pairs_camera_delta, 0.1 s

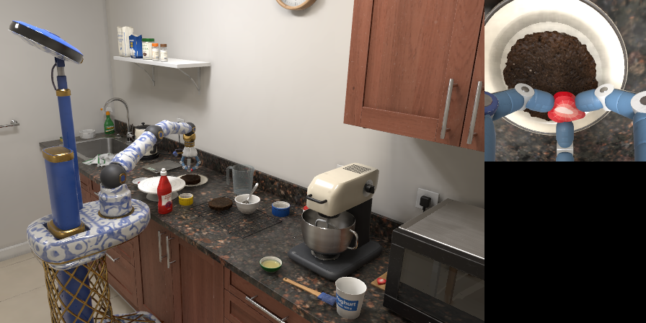R -307 53 2450, -2 96 29, -2 -29 96, 24, tips 0 -21 132, 17 10 133, -17 10 133. Base. Camera 871, 1 -95 -31

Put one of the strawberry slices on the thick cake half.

position x=+4 y=+15 z=+17 rotation rx=+0.4 ry=+2.3 rz=+0.9 grip=-4 thumb thumb_x=+0 thumb_y=+1 thumb_z=-1 index index_x=-3 index_y=-1 index_z=-1 middle middle_x=+2 middle_y=-1 middle_z=-1 | base forward=+0 left=+0 turn_left=+0.0
